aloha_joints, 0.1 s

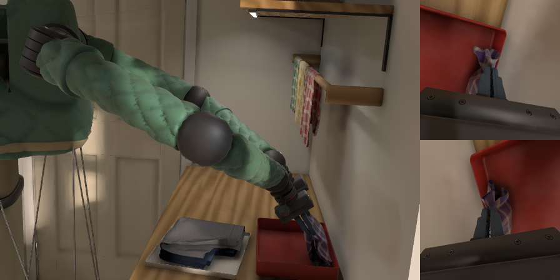R joints 71 49 -101 100 31 -61 0, 844 -309 911, 58 -16 -80, -77 22 -60, 4. L joints 68 13 -96 80 34 -58 -20, 887 -156 910, 58 -16 -80, 77 -22 60, 2. Torso joints 873. Base. Camera 250 -1641 1529, 19 95 -23, 98 -18 5
[1.184, 0.218, -1.674, 1.392, 0.593, -1.021, -0.355, 0.02, 1.235, 0.861, -1.769, 1.746, 0.537, -1.058, 0.000, 0.04, 0.873, 0.000, 0.000, 0.000]

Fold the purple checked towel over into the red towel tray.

[1.178, 0.227, -1.690, 1.415, 0.615, -1.035, -0.348, 0.04, 1.220, 0.865, -1.772, 1.760, 0.556, -1.062, 0.001, 0.06, 0.871, 0.000, 0.000, 0.000]
